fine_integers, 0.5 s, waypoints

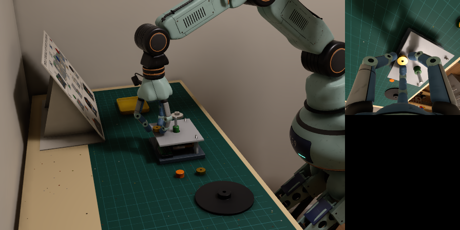R 560 139 77, -1 -1 -100, -100 6 1, 29, tips 0 -22 147, 20 11 147, -18 12 147. Base. Camera 779 1306 621, -20 -90 -40, -97 23 -3
56036,13850,7679,21447,-22799,-7,2886,0,-2249,14677,1986,1118,14660,-1847,1197,14652,0,0,0

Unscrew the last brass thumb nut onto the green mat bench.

56031,13825,8409,5778,-30772,118,2988,0,-2291,14677,1969,1082,14647,-1975,1191,14651,3,-2,0
